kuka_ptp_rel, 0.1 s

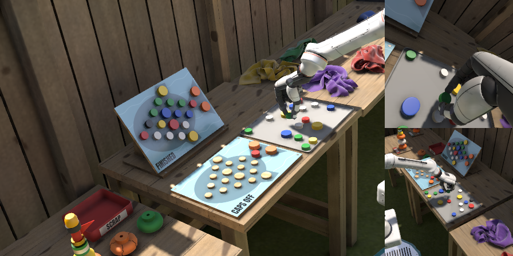R joints -17 2 118 -37 32 34, 608 130 887, 1 -2 -100, 100 -7 1, 11, tips 22 44 176, 22 89 178, 9 62 92, -14 58 81, -31 59 74. Torso joints 374. Base. Camera -575 1289 1764, 75 -46 -47, -58 -80 -16

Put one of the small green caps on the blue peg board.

PTP_REL {A1 -1.95, A2 0.86, A3 -1.34, A4 2.05, A5 0.07, A6 -2.58}
GRIP(0.0)
